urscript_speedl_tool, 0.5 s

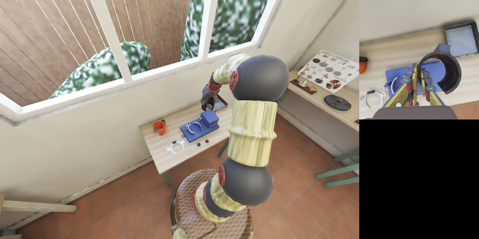R 178 670 657, -11 95 28, 94 1 34, 6. Camera 920, 0 80 60, 100 0 0

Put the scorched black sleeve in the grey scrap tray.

speedl(in_tool([0.151, 0.190, 0.056, -0.16, 0.02, 0.54]), a=5)
rq_move(254)
